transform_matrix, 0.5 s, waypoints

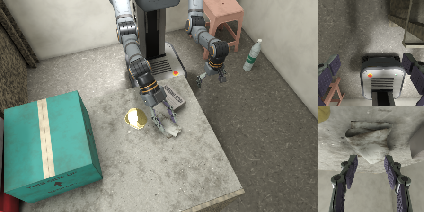R 816 -215 812, 64 24 -73, -34 94 0, 50. L 597 96 669, 0 0 -100, 0 -100 0, 106. Camera 1212 -388 1590, -52 18 -84, 32 95 1
right matrix: -0.685 -0.339 0.644 0.816 -0.244 0.941 0.236 -0.215 -0.686 0.004 -0.727 0.812; gripper: 0.050
left matrix: 1.000 0.000 -0.002 0.597 0.000 -1.000 0.002 0.096 -0.002 -0.002 -1.000 0.669; gripper: 0.106

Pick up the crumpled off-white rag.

right matrix: -0.680 -0.340 0.650 0.816 -0.247 0.940 0.234 -0.215 -0.691 -0.001 -0.723 0.800
left matrix: 1.000 0.000 -0.001 0.597 0.000 -1.000 0.001 0.096 -0.001 -0.001 -1.000 0.669
